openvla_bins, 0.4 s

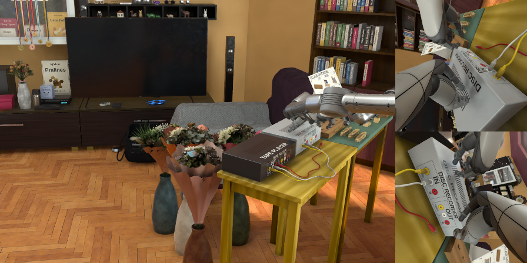R 640 -27 2166, 13 56 82, -91 -25 32, 11, tips 15 31 134, 16 70 135, 7 47 80, -11 44 71. L 471 -14 2119, -44 64 63, -67 24 -71, 7, tips 16 -34 134, 17 -67 136, 6 -47 80, -11 -44 71. Base. Camera 795, 1 -94 -33

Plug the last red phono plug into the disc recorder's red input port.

129 160 146 120 95 98 28 128 128 128 128 128 128 128 128 128 128 128 128 128 128 128 128 128 128 17 128 128 128 128 128 128 128 128 128 128 128 128 128 128 128
